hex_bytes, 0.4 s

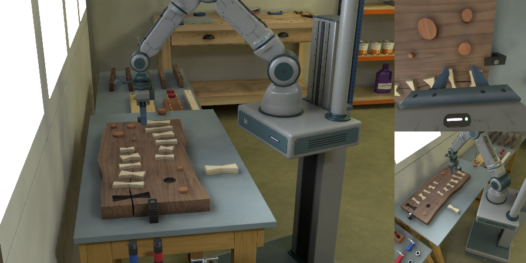R -203 646 1785, 1 100 0, -15 0 99, 55. Base. Camera 723, 0 36 93, 100 0 0

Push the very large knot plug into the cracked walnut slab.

696C24804800800800801800800800
